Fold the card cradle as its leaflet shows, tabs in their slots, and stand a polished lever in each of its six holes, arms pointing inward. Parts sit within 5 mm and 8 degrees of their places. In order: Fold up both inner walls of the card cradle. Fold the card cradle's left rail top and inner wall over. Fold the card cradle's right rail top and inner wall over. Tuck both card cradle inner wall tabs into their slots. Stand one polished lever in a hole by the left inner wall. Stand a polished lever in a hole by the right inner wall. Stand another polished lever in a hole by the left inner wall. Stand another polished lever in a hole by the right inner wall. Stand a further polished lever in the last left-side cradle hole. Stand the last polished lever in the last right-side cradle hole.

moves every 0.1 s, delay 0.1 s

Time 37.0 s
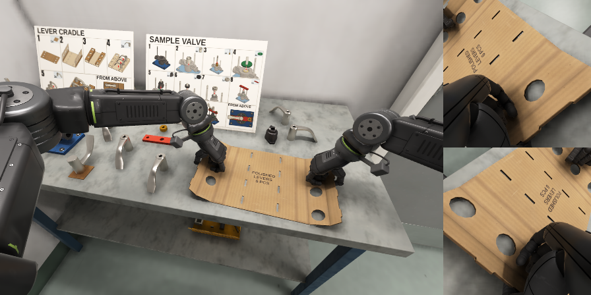C544 R567614329530595492408531524010t515521592i515552590m505536562r492534556l482533550e612553266 L487614344469595509408468523010t515478592i516448587m506463558r492466552l483467547e417548312

Ri498505507 Lt500494497i499500503m500500497r500500498l500500498
Rt499508494 Lt500495497i499499503r500500498
Ri498506506 Lt500496498i499498504m500499499r500499499l500499499
Lm500500502l500499501
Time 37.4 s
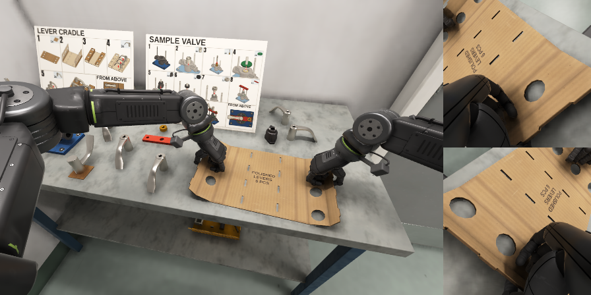C544 R567614329530595492408531524008t514523591i515552591m505536562r492534556l482533550e611553266 L486614344469595508408468523010t515478592i515448587m506463554r492466549l482467544e417548312

Ri498507505 Lt500497498i499497504m500500503r500499502l500500502
Lm500500503
Ri498508505 Lm500500503r500500503l500501502
L499504499501500503500t500498498
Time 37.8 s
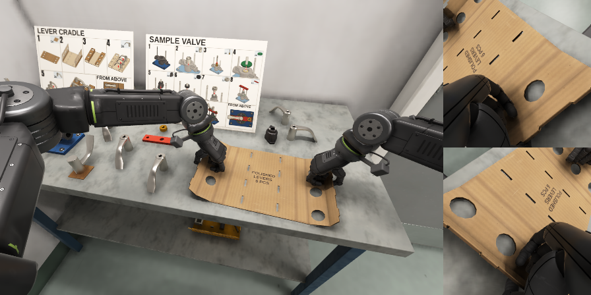C544 R567614329530595492408531524008t514524591i515553592m505536562r492534556l482533550e611553266 L486614344469595508408468523011t514479592i515448587m506463557r492465551l482466546e417548312

R499504500499499497500i498508505 L499503499501500507500m500500502r500501502l500500502
Ri498509505e496495505 L499503499502500510500
R498504500499500496500t500506495 L498503500503501512500
L498503500503501512500t500497497
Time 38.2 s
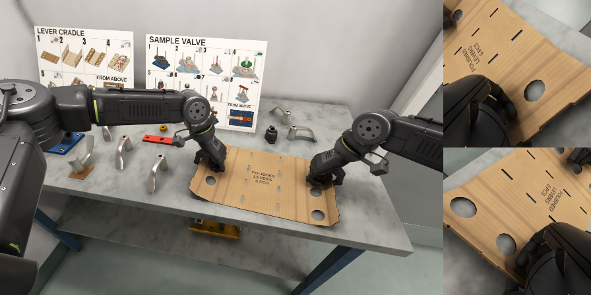C544 R567614329531595492408532523008t514524591i515553591m505536562r492534556l482533550e611553266 L486614344465593509410463523011t515479593i515448587m506463560r492466553l482467548e419547313

R498503500499500497500i498510505 L499503499503500511500t500496497
L499503499502500508500t500495497i499498504m500500499r500500499l501500499
Lm500500498r500499498
R497504500 Li499498505l500500498
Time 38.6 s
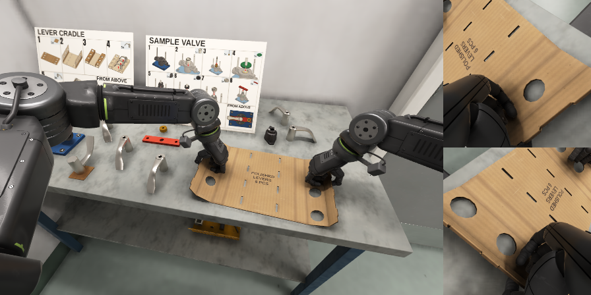C544 R566615329533594492409534524008t514524590i515553591m505536562r492534556l482533550e610552267 L486614344455589512414454522011t515479593i516448586m506463560r492466553l482467548e423545314

Ri498511506 Lm500500498r499499498
hold
Rt500506495
Ri497512506
R497504500500500497500 L498505500t500496497i499497505m500500501r500500501
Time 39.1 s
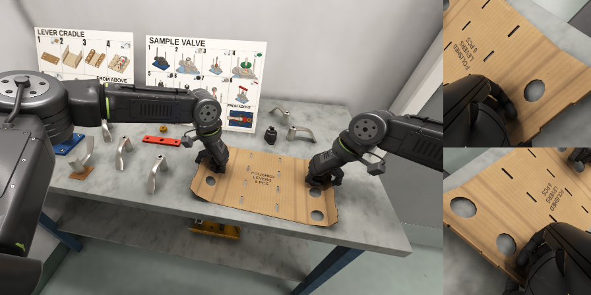C544 R566615329533594491409534524007t514524590i515553591m505536562r492534556l482533550e610552267 L486614344454588512415453522011t515479593i516448586m506463557r491465551l482466546e423545314

R495504500 L500506499l501500501
R493504501499499497500i497513505 L502507499500500500500i499496505m500500502r500501502
R492503501 L503507498500500499500t500497497
R491503501i497515506 L505506498499500498500m499500502l500500501
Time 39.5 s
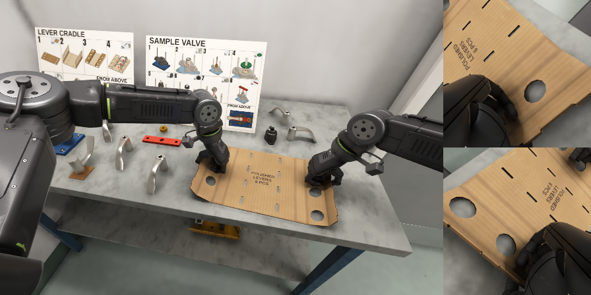C544 R566615329534593492409536523007t514524590i515552591m505536562r492534556l482533550e610552268 L487614344455588512414453522011t515480593i516450586m506463558r491466552l482467547e424545314

R491503502500500500500 L506505497499501498500r500500501
R491503502 L506505497l500500501
Ri498513505 Lt499495498m500500501r500500501
Rt500506496 L504504498500500500500
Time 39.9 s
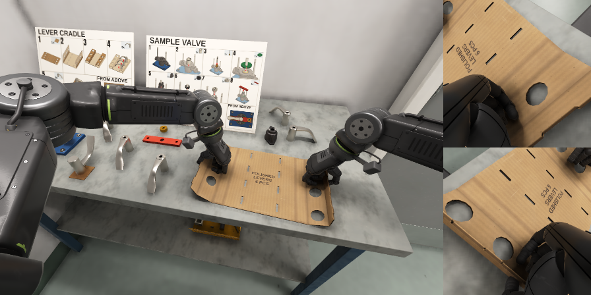C544 R565614330534594492409535523009t515524590i514557593m505536562r492534556l482533550e610552269 L488615344457590511413456522011t515481593i516452586m505463560r491466553l482467548e424546314

Ri498510503
Ri498509503 Lm500500501l500500501
R497504500t500506497i499507502 Lr500500501
Ri499506502
Rt500507497 L501503499499500499500
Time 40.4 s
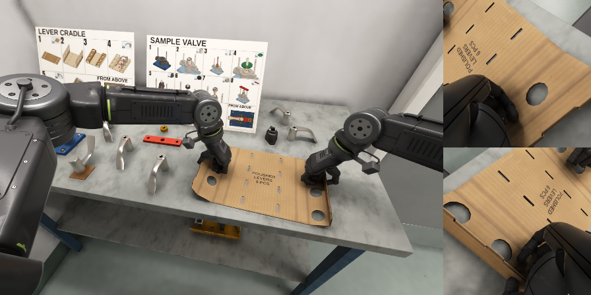C544 R565614330534594492409535524012t515523589i514559593m505536562r492534556l482533550e610552269 L489615343458590511413456522011t515481594i516452586m505463561r491466554l482467549e424546314

R499504499t500508497i499504502 L496501500498500496500
R500504499 L492500501497500490500
Ri499503501 L491500501496500485500
R500503499t500509497i499501501 L491500501495500481500
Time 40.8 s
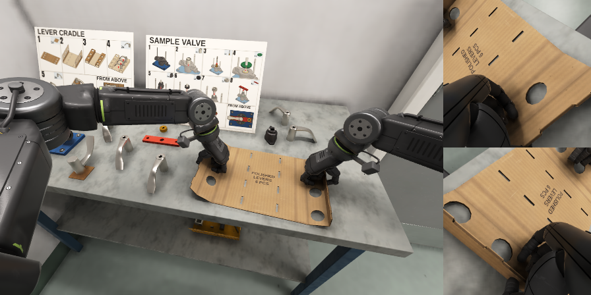C544 R564614329534594492409535524012t514523589i514560593m505536562r492534556l482533550e609552269 L487614343464593509410463523010t515479593i516449587m505463561r491466554l482467549e421547313

R500503499i500499501 L491500502495500479500e471517488
Rt500508498 L492500502494500477500t500499498e473519488
Rt500507498i500496501 L493500501494500476500e475519488
Ri500495501 L494499501494500476500t500499499e477522487
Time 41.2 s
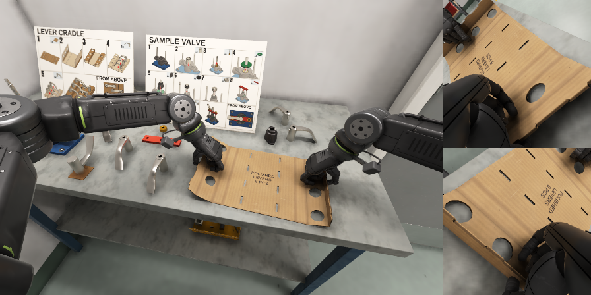C544 R564614329534594492409535523011t514524590i514561593m505536562r492534556l482533550e609552268 L486614343487599503404486525010t514477591i515445590m505463561r491466555l482467549e412552309

Rt500506498i500495501 L495498501494500476500
Ri500496500
Ri500497500 L498501500500500498500t500501500m500500501r500500501l501500501
Rt500505498 L500502500504500512500
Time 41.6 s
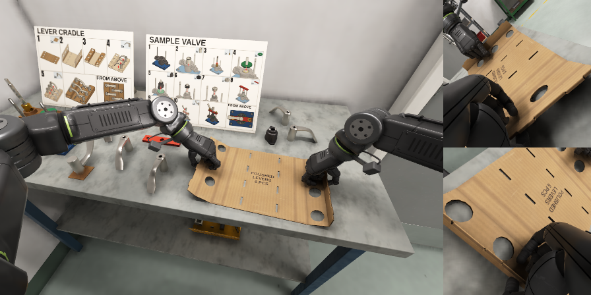C544 R565614329534594492409535523010t514524590i514556592m505536562r492534556l482533550e610552268 L486614343509600497404509525010t514476591i515444591m505463561r491466555l482467549e405559305

Rt500505499i500497500 L501503499505500517500
Rt501504499i500498501
hold
Rt501504499i500499501
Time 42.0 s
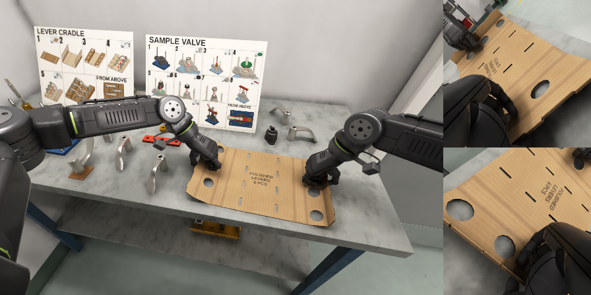C544 R565615329534594492409535523008t514524591i515554592m505536562r492534556l482533550e609552268 L485615343495600502403495525011t514478591i515444591m505463562r491466555l482467550e408556307

Lt500499499i499499501
Rt501504498
R500499499 L500499499500500500500
Rt501503498i500501500
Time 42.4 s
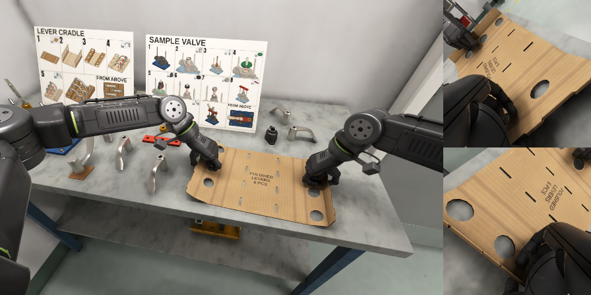C544 R565615329534594491409535523008t514524591i515553592m505536562r492534556l482533550e609552268 L485615343494600502403494525012t514478591i514444591m505463562r491466555l482467550e408555307

Lt500499499i499499502
Lt500499498
hold
R499501499
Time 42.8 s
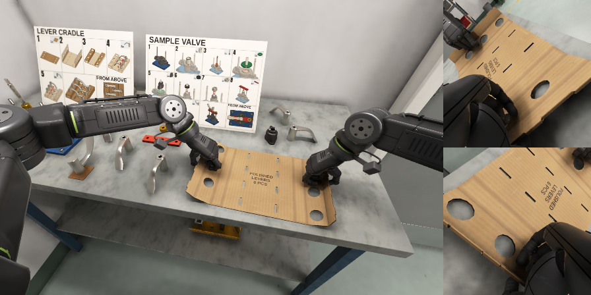C544 R565614329535593491409536523009t514524590i515554591m505536562r492534556l482533550e609552268 L485614343494600501403494525011t514478590i514444591m505463562r491466555l482467550e408555307

Rt501503499 Lt500499499
L499501500501500501500
R498502499 L499503500502499505500i499498502
R498504499i500501501 L500504500503499510500t500498499
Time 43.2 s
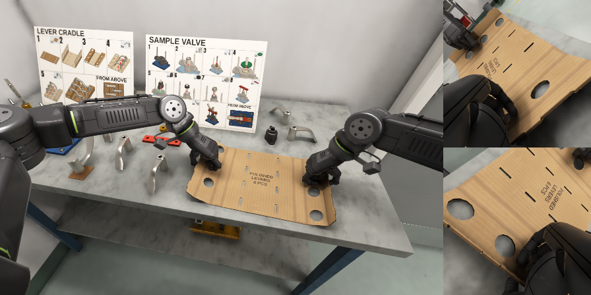C544 R565614329534593491409535523009t515524591i515554591m505536562r492534556l482533550e609552268 L485614343494600502403493525011t514478590i514444591m505463562r491466555l482467550e408555307

Ri499501501 L501504500504499516500
L503504499505500520500
Ri499502502 L505503499505500520500
L506503498505500518500i499497504
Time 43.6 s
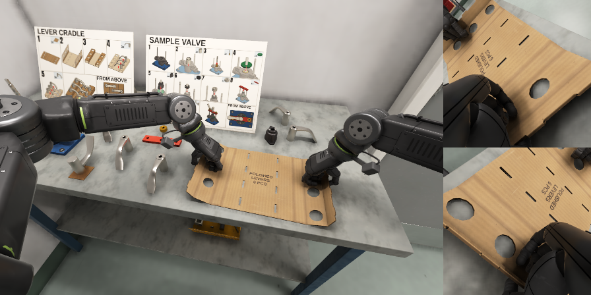C544 R565615329534594492409535523009t515523591i515553591m505536562r492534556l482533550e609552268 L485615344478597506406477524012t514479592i515445589m505463562r491466555l482467550e412552310

Ri499503502 Lt500496497i499496505
Rt500505498 L503503499502500507500i498494506
L502503499t500494495i498493506
Ri499504502 Li498492507
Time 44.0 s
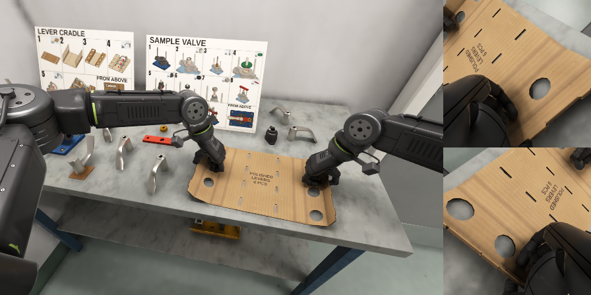C544 R565615329534594492409535523009t514523591i515553591m505536562r492534556l482533550e610552268 L486615344467594509409466523012t515480592i515447589m505463562r491466555l482467550e417549312

Ri499504503 Lt500493495i498491507
Lt499493494i497490507
Ri499505503 Li497489508
Lt499492494i497488508
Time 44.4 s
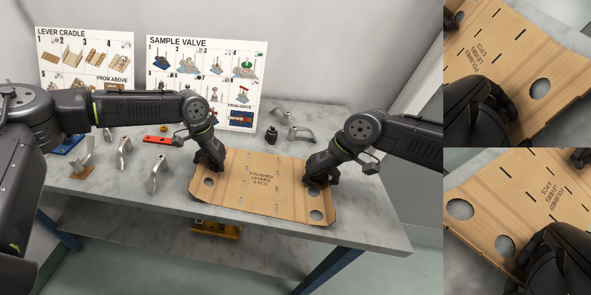C544 R565615329534594492409535523009t514523591i515553591m505536562r492534556l482533550e610552268 L486614344467594509409466523012t515480592i515447589m505463562r491466555l482467550e418549312

Rt501505498 Lt499492494i497487508
Ri499506503 Lt499492493
Li497486508
Lt499492493
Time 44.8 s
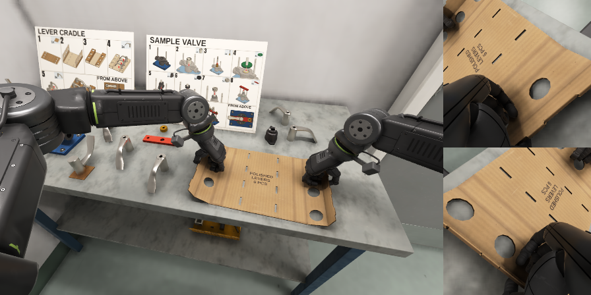C544 R565615329534594492409535523009t514523591i515553591m505536562r492534556l482533550e610552269 L486614344467594509409466523011t515479592i515447589m505463562r491466555l482467550e418549312

Lt499492493i497486508
Ri499507503 Li497485508
Lt499492493
Li496484507
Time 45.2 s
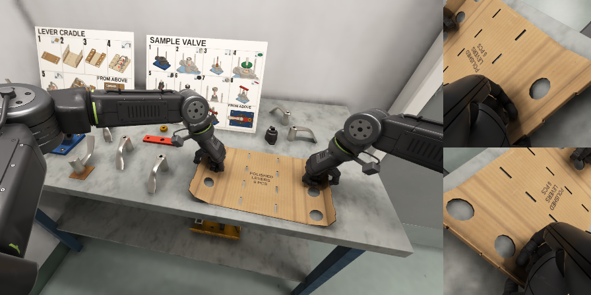C544 R565615330534594492409535523009t514523591i515554591m505536562r492534556l482533550e610552269 L486614344467594509409466523010t515478591i515446590m505463562r491466555l482467550e418549312

Ri498507503
Lt499492493
Li496484507
Ri498507503 Lt499493493
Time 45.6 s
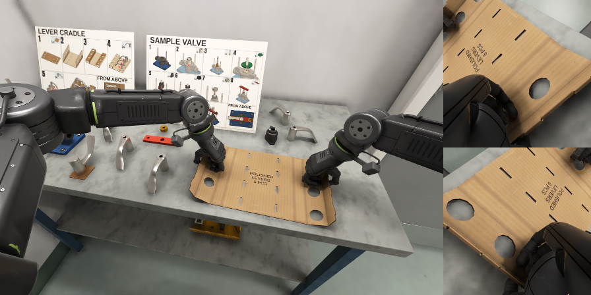C544 R565615330534594492409535523009t514523591i515554591m505536562r492534556l482533550e610552269 L486614344467594509409466523010t514477590i515446590m505463562r491466555l482467550e418549312

Li496483507
hold
Ri498507503
hold
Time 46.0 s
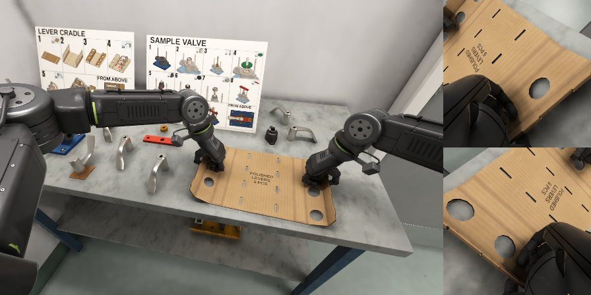C544 R565615330534594492409535523010t514523591i515554591m505536562r492534556l482533550e610552269 L486614344467594509409466523009t514476590i515446590m505463562r491466555l482467550e418549312

Lt499495494i496483507
Ri498507503
L504505499501500503500t499495495i496482507
R498503500 L505505499502500506500
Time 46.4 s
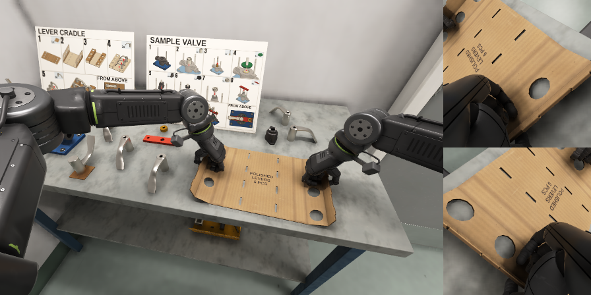C544 R565615330534594492409535523010t514523591i515554591m505536562r492534556l482533550e610552269 L486614344467594509409466523009t514476589i515446590m505463562r491466555l482467550e418549312

R497503500499500499500 L506505498502500508500t499496496
R497503501499500498500 L507504498502500510500e519492506
R497503501 L508504498502500509500e520491506
R496502501 L508504497502500508500e517494505
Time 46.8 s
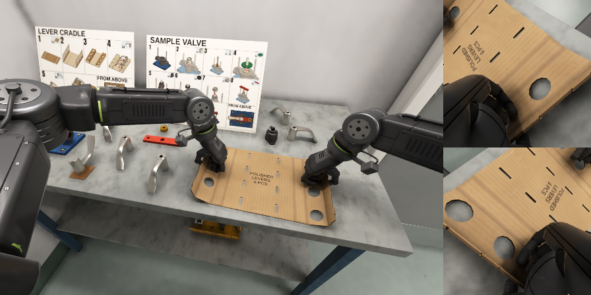C544 R565615330535593491410536523011t514522591i514555592m505536562r492534556l482533550e609552269 L486614344461591510411459522010t514477590i515445590m505463562r491466555l482467550e420547313

R496502500500500500500 L508504497502500506500i496482506e514496504
R496502500500500501500 L508505497501500504500t499495495
R496502500i499506503 L508504497500500502500
Ri499505503
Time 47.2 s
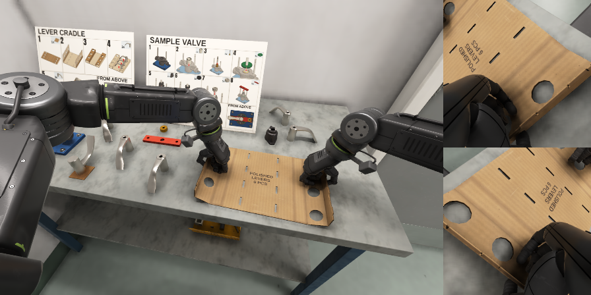C544 R564615330535593491410536523012t514522592i514556592m505536562r492534556l482533550e609552270 L488614344456589512413455522013t514478590i514441592m505463562r491466555l482467550e424545314

L505505498i498488504
Ri499504502 Li498491503
Ri499504502 Li498493503
Ri499503502 Lt499493497i499494503
Lt499492497i499495503
